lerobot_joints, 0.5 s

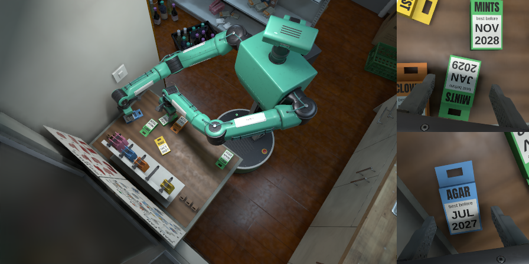R joints 55 27 -38 55 45 -96 12, 748 -367 73, 0 0 -100, 3 100 0, 76. L joints 81 -17 -106 65 69 -75 -83, 566 -236 89, 30 3 -95, 15 -99 2, 76. Torso joints 741. Base. Camera 745 407 1441, -20 -30 -93, -85 53 1
{"right_j1.pos": 55.5, "right_j2.pos": 26.9, "right_j3.pos": -38.0, "right_j4.pos": 54.6, "right_j5.pos": 45.4, "right_j6.pos": -95.9, "right_j7.pos": 12.2, "right_grip.pos": 69, "left_j1.pos": 81.3, "left_j2.pos": -17.2, "left_j3.pos": -105.7, "left_j4.pos": 65.2, "left_j5.pos": 69.4, "left_j6.pos": -75.1, "left_j7.pos": -82.7, "left_grip.pos": 69, "t1.pos": 741.5, "forward.pos": 0.0, "left.pos": 0.0, "turn_left.pos": 0.0}

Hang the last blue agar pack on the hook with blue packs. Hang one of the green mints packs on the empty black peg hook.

{"right_j1.pos": 55.4, "right_j2.pos": 26.9, "right_j3.pos": -38.0, "right_j4.pos": 54.6, "right_j5.pos": 45.4, "right_j6.pos": -95.8, "right_j7.pos": 12.2, "right_grip.pos": 69, "left_j1.pos": 79.5, "left_j2.pos": -17.5, "left_j3.pos": -105.6, "left_j4.pos": 63.5, "left_j5.pos": 70.6, "left_j6.pos": -74.6, "left_j7.pos": -86.5, "left_grip.pos": 69, "t1.pos": 741.6, "forward.pos": 0.0, "left.pos": 0.0, "turn_left.pos": 0.0}
